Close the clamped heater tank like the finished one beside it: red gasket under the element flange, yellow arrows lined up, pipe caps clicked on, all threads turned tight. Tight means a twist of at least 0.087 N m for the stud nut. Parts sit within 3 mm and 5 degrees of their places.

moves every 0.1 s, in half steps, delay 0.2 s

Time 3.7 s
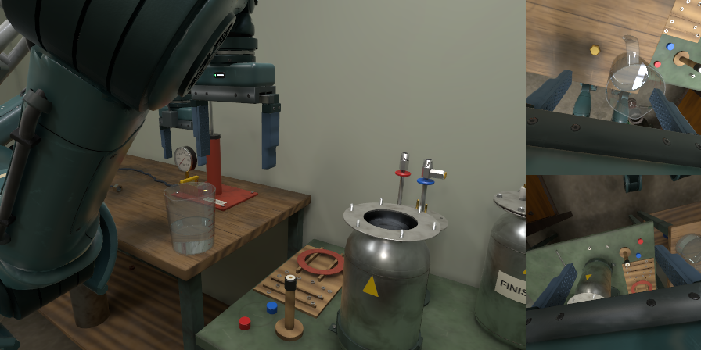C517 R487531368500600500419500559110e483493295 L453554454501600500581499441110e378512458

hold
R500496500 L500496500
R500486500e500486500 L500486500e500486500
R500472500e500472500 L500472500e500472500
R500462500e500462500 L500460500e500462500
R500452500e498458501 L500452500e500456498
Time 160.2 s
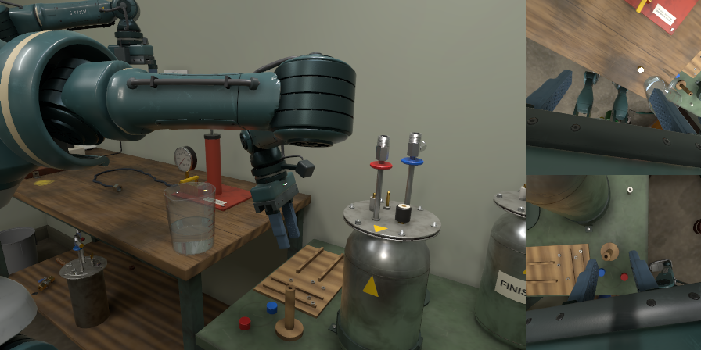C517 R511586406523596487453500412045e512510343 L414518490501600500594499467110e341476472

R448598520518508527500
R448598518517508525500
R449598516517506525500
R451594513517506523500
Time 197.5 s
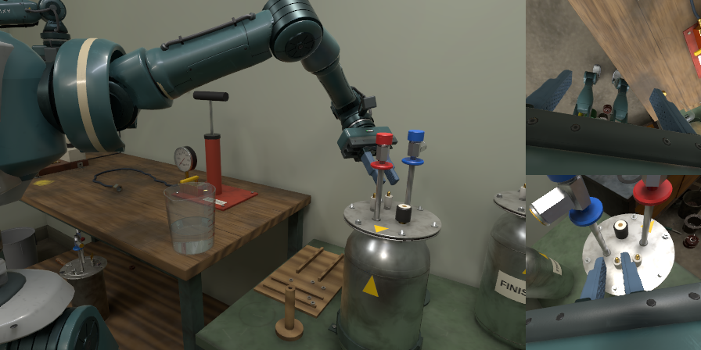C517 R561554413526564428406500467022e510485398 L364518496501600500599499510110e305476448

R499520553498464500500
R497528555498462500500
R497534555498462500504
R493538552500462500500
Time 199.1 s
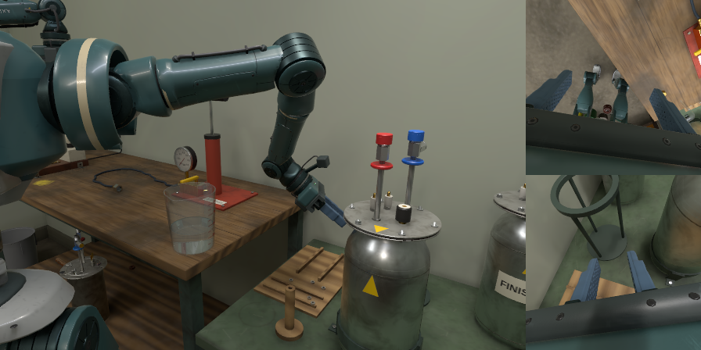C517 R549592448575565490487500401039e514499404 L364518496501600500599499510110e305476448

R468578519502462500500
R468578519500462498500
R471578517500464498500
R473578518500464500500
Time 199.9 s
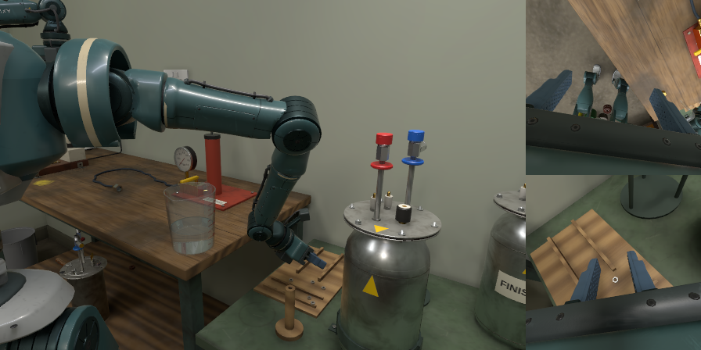C517 R537626456571563532542500409039e514525404 L364518496501600500599499510110e305476448

R497524503500486500500
R498510500
hold
R500500500
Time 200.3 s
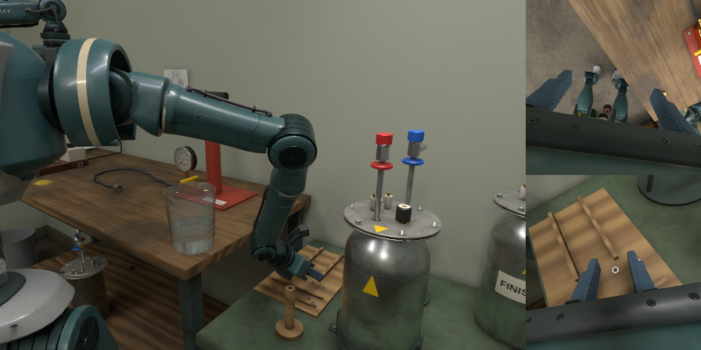C517 R536634457565563542554500416039e512533402 L364518496501600500599499510110e305476448

hold
hold
hold
R500498502
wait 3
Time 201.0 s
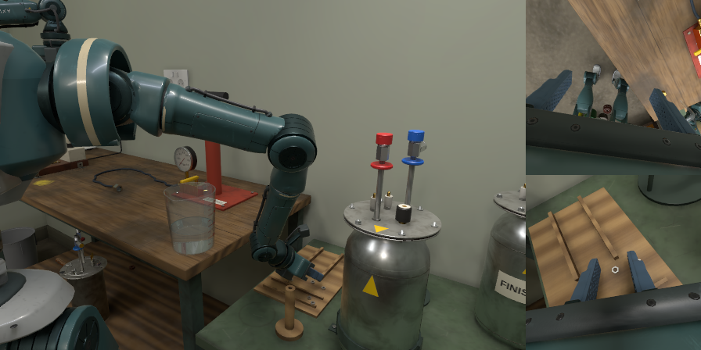C517 R536634457565563542554500416039e512533402 L364518496501600500599499510110e305476448

R500504500500500500492
R500510500500500500483
R498516501
R498518501500500498493
R498520501
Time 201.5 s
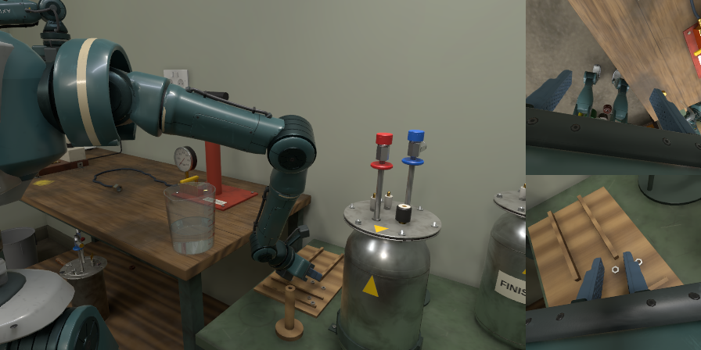C517 R536635457565563542554500416024e512534402 L364518496501600500599499510110e305476448

R498520500
R500512500
hold
R498504500500500502483
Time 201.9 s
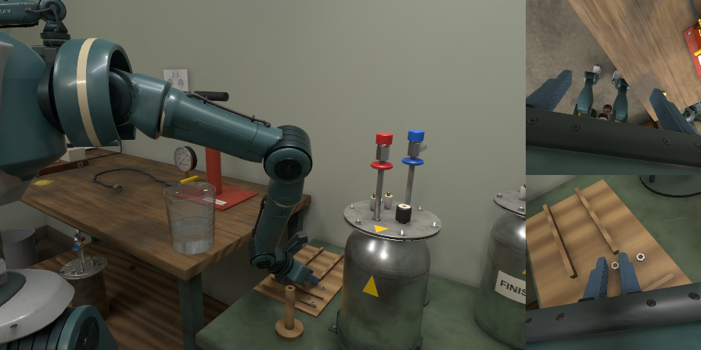C517 R535639457566562542554500416017e510538402 L364518496501600500599499510110e305476448

hold
hold
hold
hold
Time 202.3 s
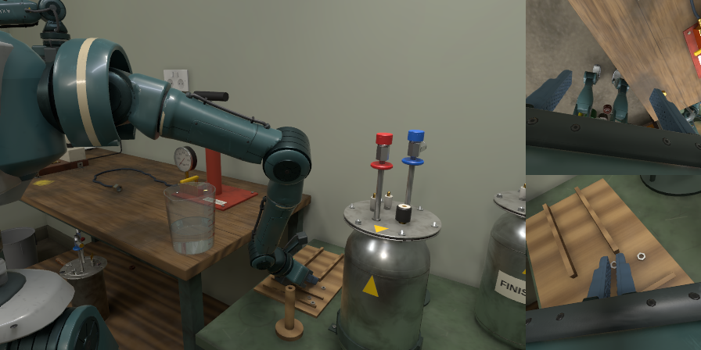C517 R535639457566562542554500416009e510538402 L364518496501600500599499510110e305476448

hold
R500486498
R504466499498504501500
R517448506500514500500
R528438513500526498500
R540436520500532500500
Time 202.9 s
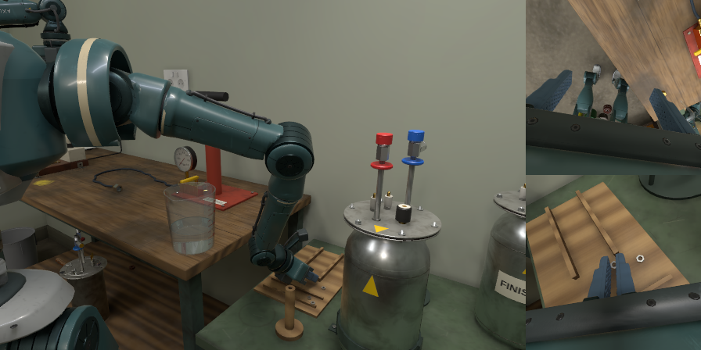C517 R536636457566563541553500415009e511535402 L364518496501600500599499510110e305476448

R549438525500536500500
R555440526500538498500
R556442524498538500500
R558442525498536500500
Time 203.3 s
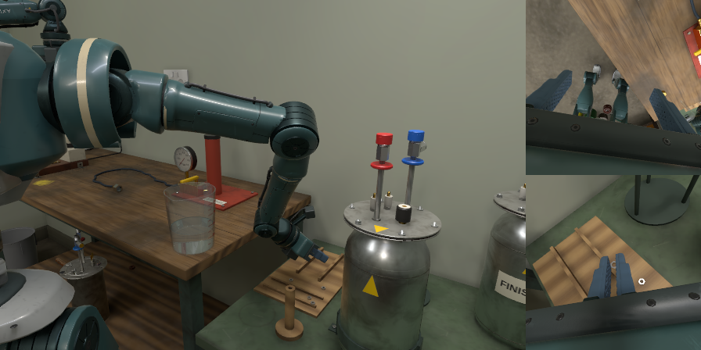C517 R543623461573563526533500406009e513527405 L364518496501600500599499510110e305476448

R558440525500536498500
R558438525500538498500
R560434525500538498500
R560430525500536498500
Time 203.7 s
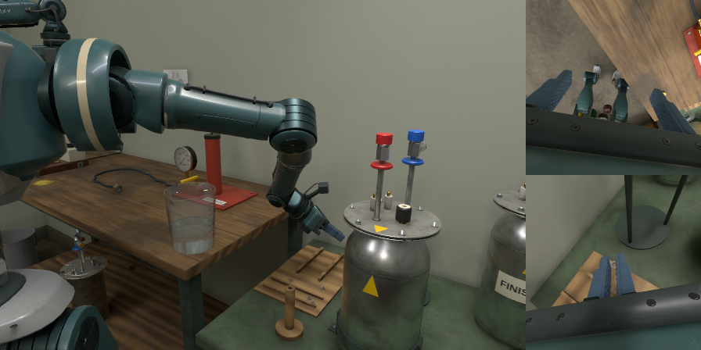C517 R556610467578563504506500400009e513526407 L364518496501600500599499510110e305476448

R560422523500536498500
R557416518500534498500
R554412514500530498500
R548406506500526498500
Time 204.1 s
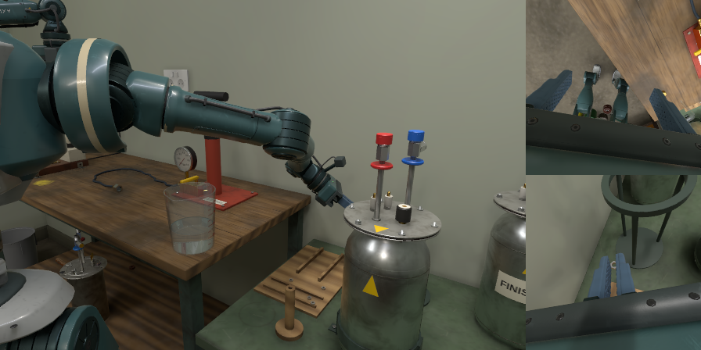C517 R569594472576563483478500403009e510531414 L364518496501600500599499510110e305476448

R542402498500524498500
R535398490500520498500
R529398483498516500500
R523398473499512498500
